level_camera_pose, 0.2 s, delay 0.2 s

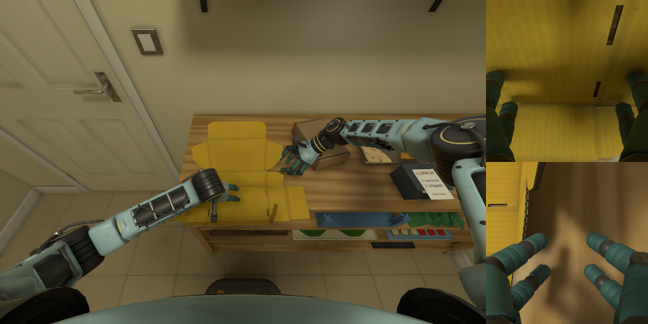R 164 600 415, -61 80 -1, -1 1 100, 36, tips 19 -26 131, 19 27 131, -19 26 131, -19 -26 131. L -86 621 304, 0 94 35, -100 0 0, 112, tips 18 67 131, 19 -68 130, -19 -62 132, -19 62 132. Base. Head 0 54. Camera 1502, 0 81 58, 100 0 0
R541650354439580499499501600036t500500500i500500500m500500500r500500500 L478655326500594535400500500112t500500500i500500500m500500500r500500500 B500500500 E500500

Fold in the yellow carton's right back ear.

R533652343420560499499500600037m500499500 L478657326500593536400500500104t501496502i500507503m500501500r500499501
